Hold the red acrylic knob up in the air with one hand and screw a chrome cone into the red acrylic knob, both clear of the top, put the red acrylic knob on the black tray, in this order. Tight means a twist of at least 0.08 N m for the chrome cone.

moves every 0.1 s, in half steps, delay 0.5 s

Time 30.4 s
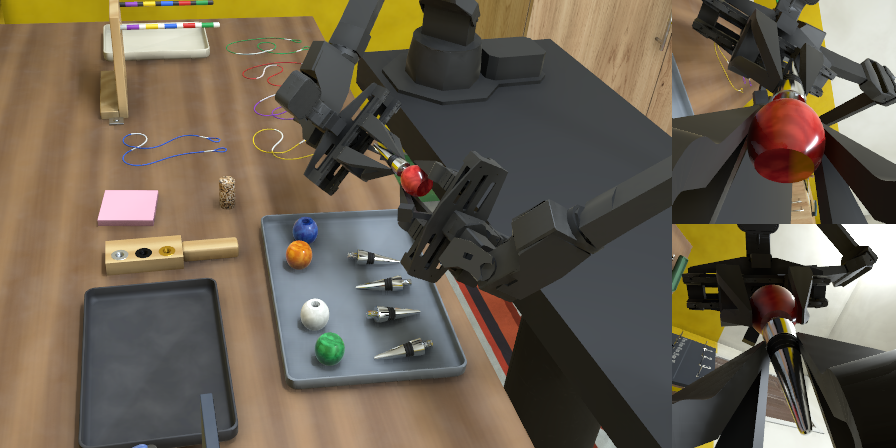C535 R527624462549480415542420543017 L528625458465507593548416524031

R511462495566468374500 L484468496445502646500
R513462496566468374500 L484464496447502648500
R515460496566466374500 L486460496447502648500
R514460498566466374500 L490458497447502648500
R516462498568466374500 L492456499449502648500
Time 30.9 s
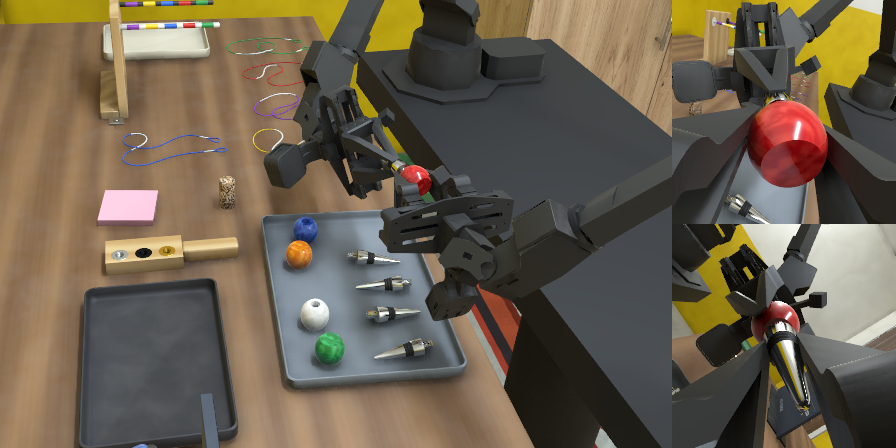C535 R527625462549483415454412491017 L526625458461507592592509538030

R516464498568464376500 L496454501449502648500
R518464499568464376500 L500454502449504648500
R518466501570464377500 L501456504449504648500
R516466500570464377500 L504456503449504648500
R514464500570464375500 L504458503448504650500
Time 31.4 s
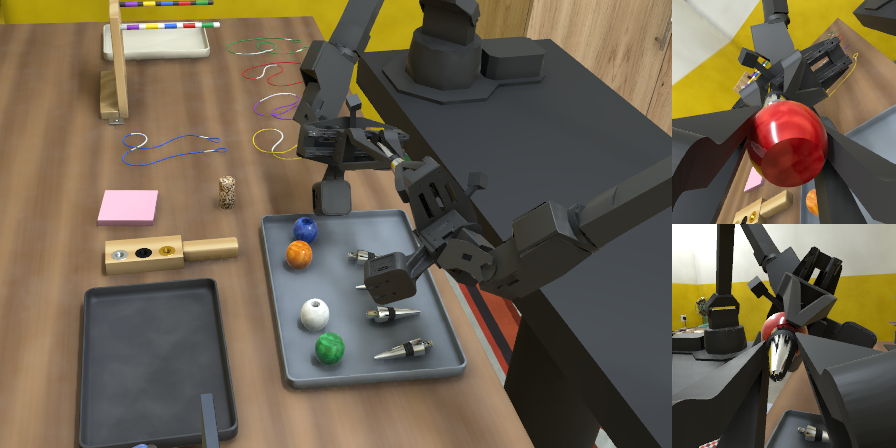C535 R527625462550482415414497450016 L524624457458506591538592512030

R516464498571464373500 L509460505448506650500
R512462498569466372500 L515462510448506650500
R510460497569466372500 L515468510446506650500
R508460497564468380500 L514472512450506642500
R508462497545476413500 L513474510463506604500
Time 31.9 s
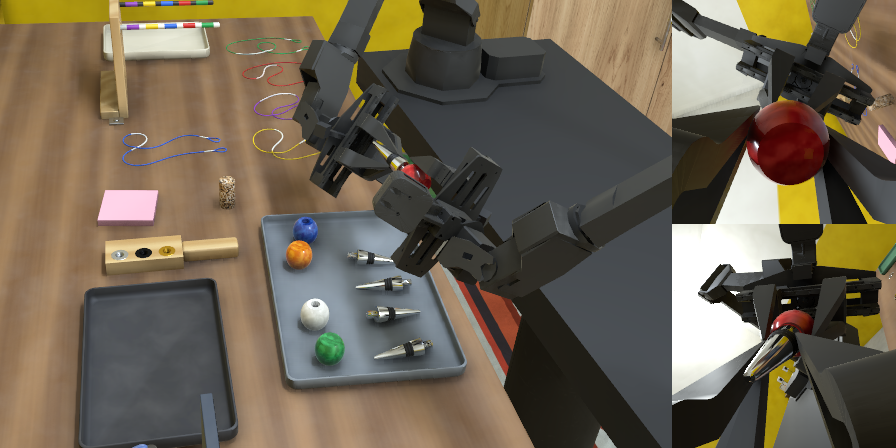C535 R527624462551481416464584459017 L525622457459502591445579473030

R508464497521486452538 L509474509481504562500
hold
hold
hold
hold
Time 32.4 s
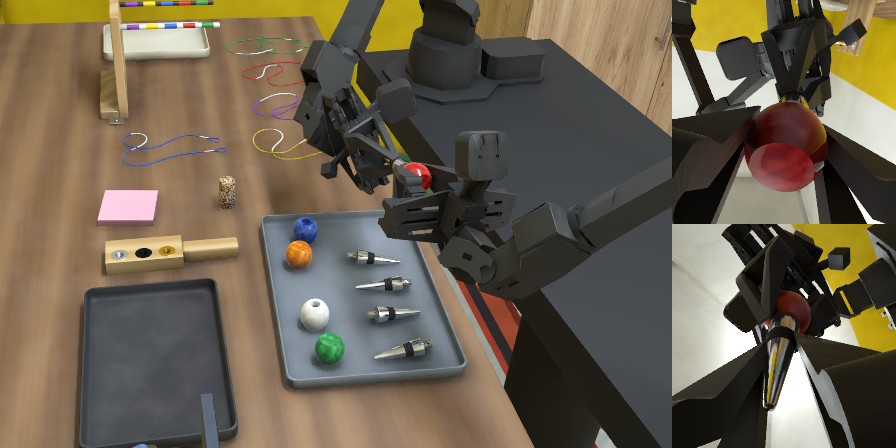C535 R528623462551480417552584512015 L526621457461499592409483462030

hold
R500466498468510542500 L502472502522502461500
R498466500444522585500 L500470502538502417500
R498466500423530618500 L500472502552502378500
R498466500417532628500 L500472502557502367500
R498464500415534629500 L500472502558502365500
